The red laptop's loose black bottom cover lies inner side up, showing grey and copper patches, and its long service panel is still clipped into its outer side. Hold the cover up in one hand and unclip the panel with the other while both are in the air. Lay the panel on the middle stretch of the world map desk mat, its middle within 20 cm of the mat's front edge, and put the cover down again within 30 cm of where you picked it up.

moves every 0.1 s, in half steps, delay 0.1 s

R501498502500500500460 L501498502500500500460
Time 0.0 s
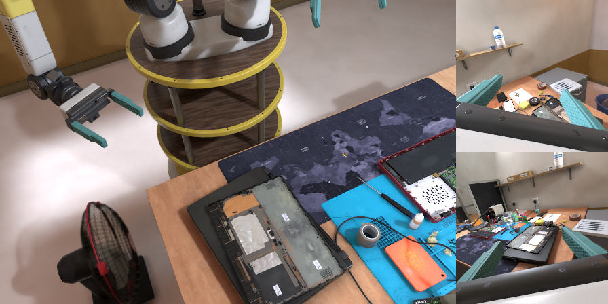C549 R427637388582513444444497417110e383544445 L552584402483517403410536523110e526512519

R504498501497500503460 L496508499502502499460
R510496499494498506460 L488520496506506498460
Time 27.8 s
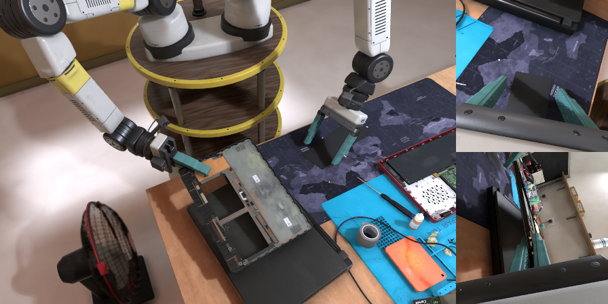C549 R475670375588514455509401486008e393575415 L552689403457583466438500579093e559551451

R499514503 L515426514
R501516502 L521422518
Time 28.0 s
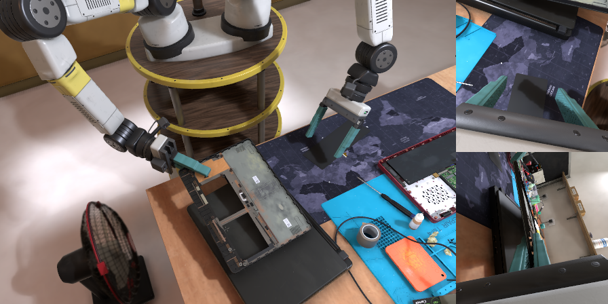C549 R474672375588514455509401486008e393577415 L553682404457584466438500579093e557547454

R500516500 L522430520
R500516500 L519440517
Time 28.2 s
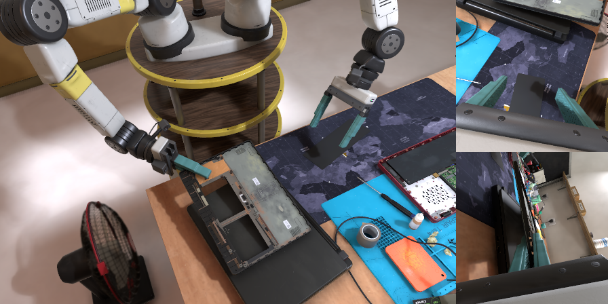C549 R475674375588514455508401486008e393579414 L556673406457583466438500578093e555541459

R501514502 L512458511
R501510502 L506476506
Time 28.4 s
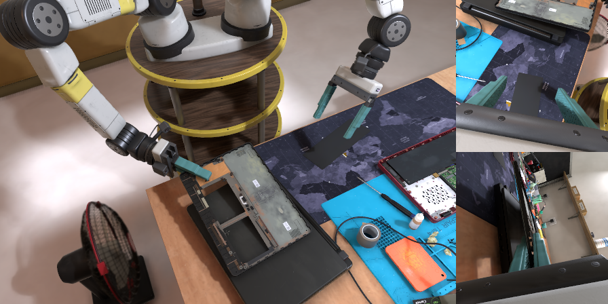C549 R475676375588514455508401486008e393581413 L558667407457583466438500578093e553537463

L502490506
R499502503501500502500
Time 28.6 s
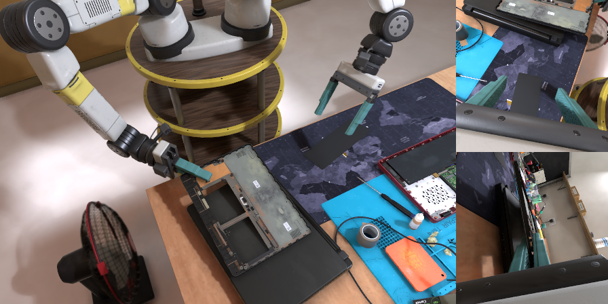C549 R475676375588513455507401486008e393582413 L558665408457583466438500579093e552535464

hold
hold
hold
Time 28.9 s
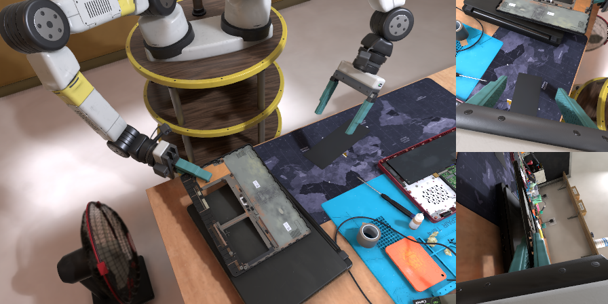C549 R475677375588513455508401486008e393583413 L558665408457583466438500579093e552535464

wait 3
R499500503501500502540
R499500503501500502540
R499500503501500502540
R500500500501500502540
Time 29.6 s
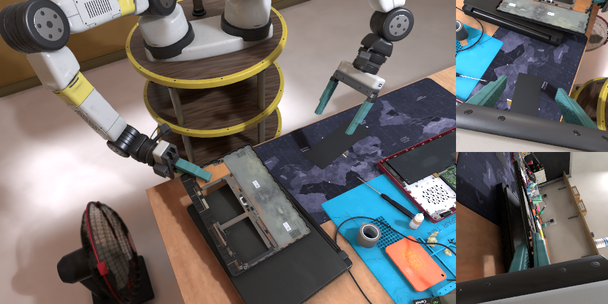C549 R474677375588513455508401486008e393583413 L558665408457583466438500579093e552535464

R500498500501500502540
R501498502500500500540
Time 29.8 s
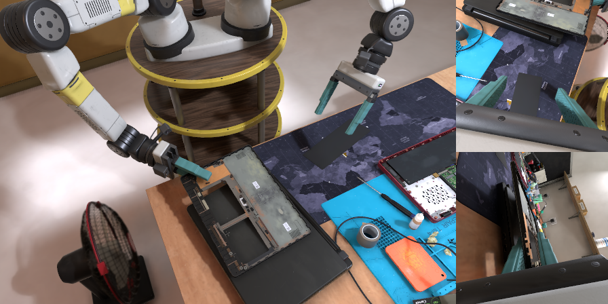C549 R474677375588514455508401486033e393583413 L558665408457583466438500579093e552535464

R499498503500500500540
R499498503500500500540
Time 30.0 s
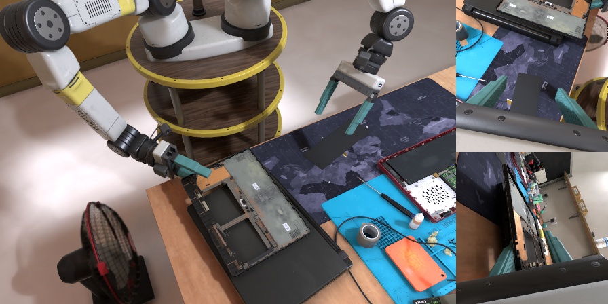C549 R474677375588514455508401486048e393582413 L558665408457583466438500579093e552535464

R501498502500500500540
R501498502500500500540
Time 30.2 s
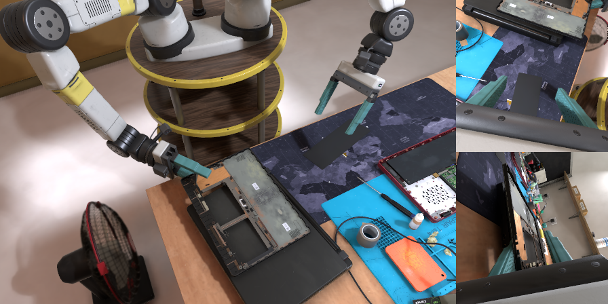C549 R474677375588514455508401486049e393582413 L558665408457583466438500579093e552535464

R501498502500500500540
R499498503500500500528
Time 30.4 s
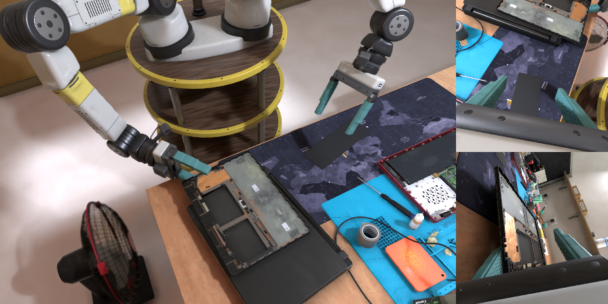C549 R474677375588514455508401486088e393582413 L558665408457583466438500579093e552535464

hold
hold
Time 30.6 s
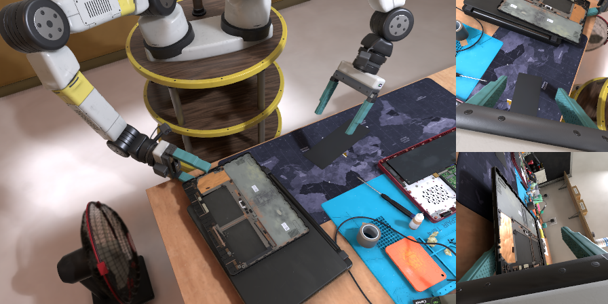C549 R474677375588514455508401486109e393582413 L558665408457583466438500579093e552535464

R497498503
R490498508
R477496514
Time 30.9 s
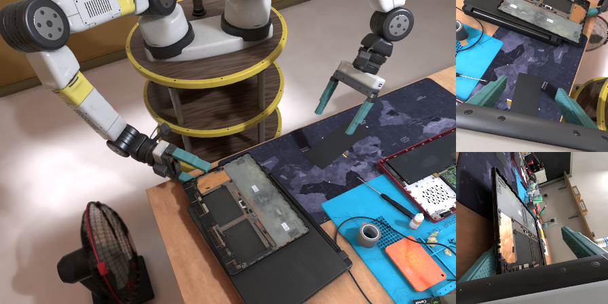C549 R474677375588514455508401486109e393582413 L558665408457583466438500579093e552535464

R461492522
R448490527
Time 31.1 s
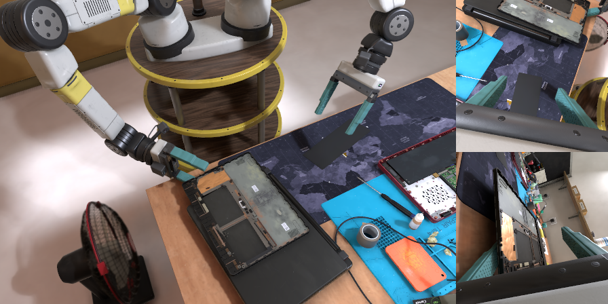C549 R472677377588514455508401486109e391582414 L558665408457583466438500579093e552535464

R445490530
R447488529
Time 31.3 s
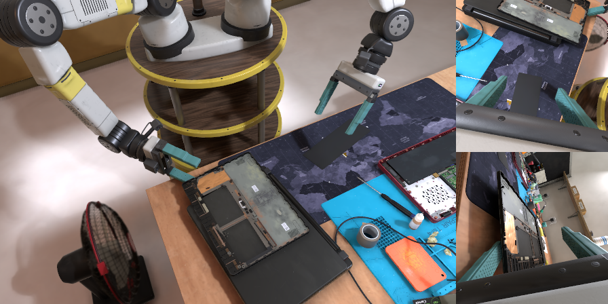C549 R466676379588514454508401486109e388580416 L558665408457583466438500579093e552535464

R450478528
R456466526
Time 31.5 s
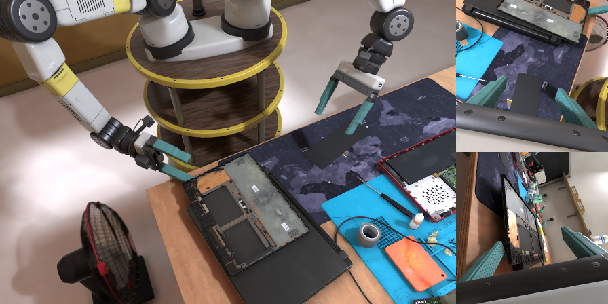C549 R460675382588514454508401486109e385578419 L558665408457583466438500579093e552535464

R465448521
R476440515
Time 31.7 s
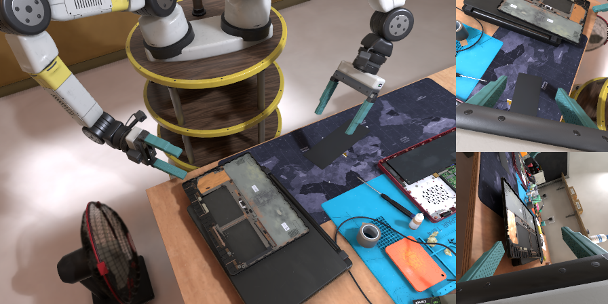C549 R455671385588514454508401486109e383575422 L558665408457583466438500579093e552535464

R484452510
R494470506
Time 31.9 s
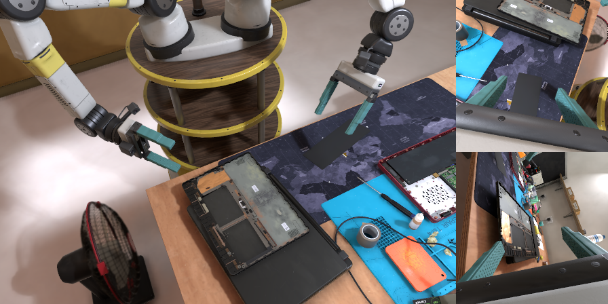C549 R452665387588514454509401486109e382568425 L558665408457583466438500579093e552535464

R499486503
hold
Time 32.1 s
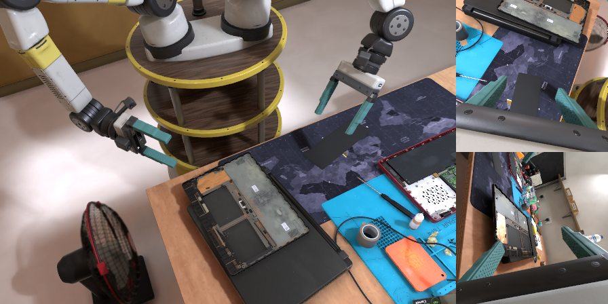C549 R451661387588514454509401486109e383564427 L558665408457583466438500579093e552535464

hold
hold
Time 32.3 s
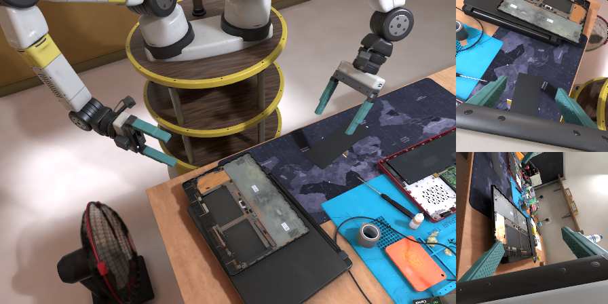C549 R451661387588514455508401486109e383564427 L558665408457583466438500579093e552535464

hold
R499498503
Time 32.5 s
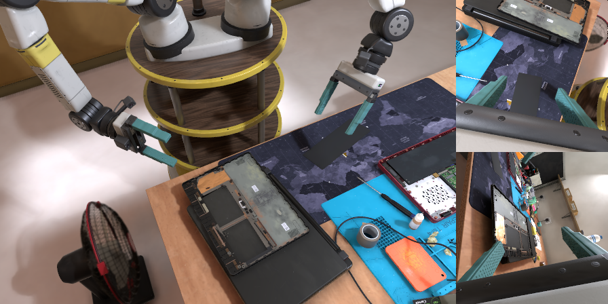C549 R451661387588514455508401486109e383564427 L558665408457583466438500579093e552535464

hold
hold
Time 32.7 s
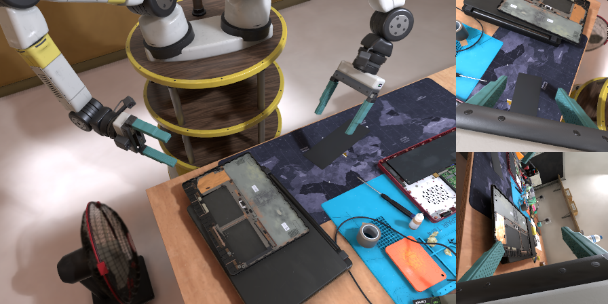C549 R451661387588514455508401486109e383564427 L558665408457583466438500579093e552535464

hold
hold
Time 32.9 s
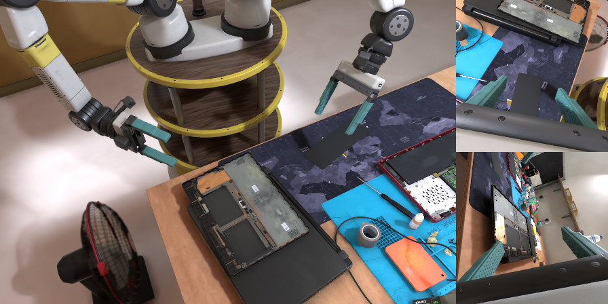C549 R451661387588514455508401486109e383564427 L558665408457583466438500579093e552535464

done
